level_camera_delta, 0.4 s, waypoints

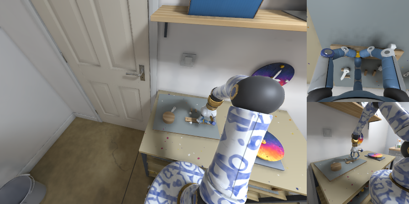R 332 661 426, 0 100 0, -82 0 57, 9, tips 0 -13 132, 11 7 132, -11 6 132. Base. Camera 685, 0 74 67, 100 0 0

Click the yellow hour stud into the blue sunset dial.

R515479497500500500491t500512492i483490485m517490485 B500500500
